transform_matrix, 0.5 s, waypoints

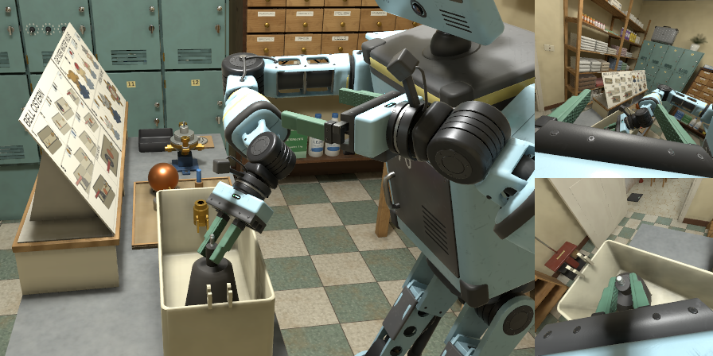R 515 53 209, 63 39 -67, 53 -85 0, 21. L 399 228 534, 51 -86 -7, -86 -51 4, 110. Base. Camera 685 921 798, -27 -86 -44, -96 28 3
right matrix: 0.566 0.528 0.633 0.515 0.353 -0.849 0.393 0.053 0.745 0.001 -0.667 0.209; gripper: 0.021
left matrix: 0.069 -0.860 0.505 0.399 -0.043 -0.508 -0.860 0.228 0.997 0.037 -0.072 0.534; gripper: 0.110
base: 0.000 0.000 0.000

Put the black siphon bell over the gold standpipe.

right matrix: 0.561 0.528 0.637 0.513 0.344 -0.849 0.401 0.052 0.753 -0.006 -0.658 0.185; gripper: 0.010
left matrix: 0.067 -0.859 0.507 0.398 -0.041 -0.510 -0.859 0.228 0.997 0.037 -0.070 0.534
